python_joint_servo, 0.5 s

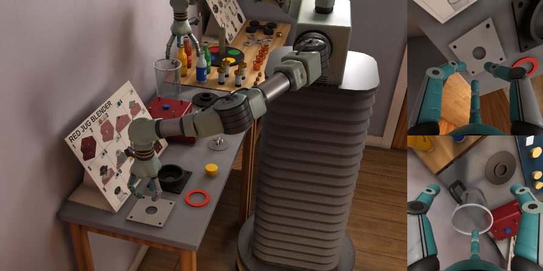R joints 95 34 -100 71 -115 101 69, 605 -258 230, 0 0 -100, -42 91 0, 138, tips 0 -77 147, 67 39 147, -67 39 147. L joints 78 63 -98 69 -112 84 -112, 495 535 96, -1 0 -100, -6 -100 0, 39, tips 0 28 146, 24 -14 146, -24 -14 147. Torso joints 464. Base. Camera 57 1598 1084, 20 -81 -56, -97 -23 0
right.servo_j([1.662, 0.597, -1.754, 1.237, -2.005, 1.770, 1.212])
right.gripper.move(0.138)
right.move_thumb(0.000, -0.077, 0.147)
right.move_index(0.067, 0.039, 0.147)
right.move_middle(-0.067, 0.039, 0.147)
left.servo_j([1.368, 1.102, -1.714, 1.198, -1.963, 1.470, -1.956])
left.gripper.move(0.039)
left.move_thumb(0.000, 0.028, 0.146)
left.move_index(0.024, -0.014, 0.146)
left.move_middle(-0.024, -0.014, 0.147)
torso.move(0.464)
base.move(0.000, 0.000, 0.000)

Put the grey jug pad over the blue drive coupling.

right.servo_j([1.663, 0.598, -1.754, 1.238, -2.005, 1.770, 1.213])
left.servo_j([1.353, 1.100, -1.711, 1.196, -1.962, 1.450, -1.945])
left.gripper.move(0.045)
left.move_thumb(0.000, 0.033, 0.147)
left.move_index(0.028, -0.016, 0.147)
left.move_middle(-0.028, -0.016, 0.148)
